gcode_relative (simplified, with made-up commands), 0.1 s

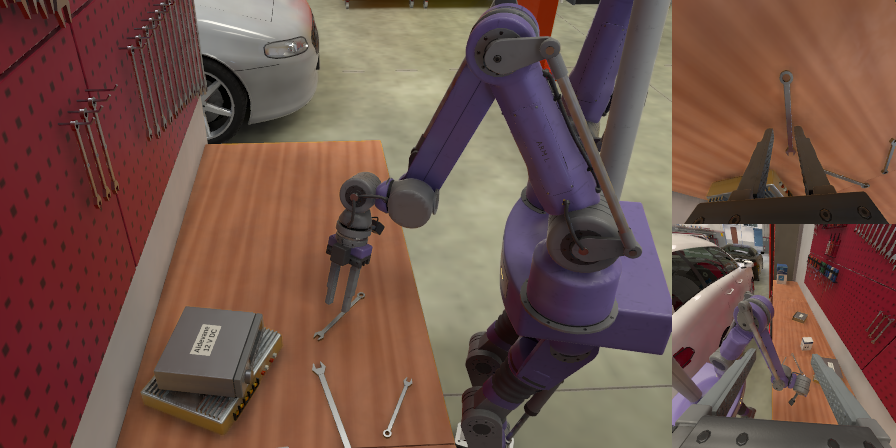R 292 -17 625, -18 88 -44, 98 20 1, 80. L 397 215 34, 11 29 -95, -93 36 0, 29. Camera 183 1024 833, 21 -78 -58, -97 -26 0

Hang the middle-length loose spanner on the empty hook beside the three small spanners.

T2 G91 G1 X-1.2 Y0.1 Z-1.1
